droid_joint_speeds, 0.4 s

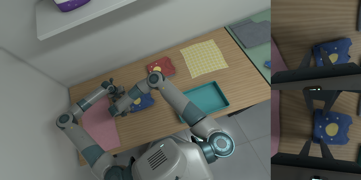R joints 89 -14 -111 88 -98 85 -75, 489 154 40, 17 -22 -96, -3 -97 22, 38. L joints 88 37 -108 95 97 -62 54, 614 160 39, -5 -23 -97, 0 -97 23, 38. Torso joints 714. Base. Camera 117 -25 1207, 41 7 -91, -30 -93 -20

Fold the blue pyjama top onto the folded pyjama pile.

[-0.04, 0.00, -0.04, -0.02, -0.03, -0.02, 0.00, 0.79, -0.01, -0.04, -0.06, -0.03, 0.00, 0.06, -0.01, 0.79, -0.004, 0.000, 0.000, 0.000]
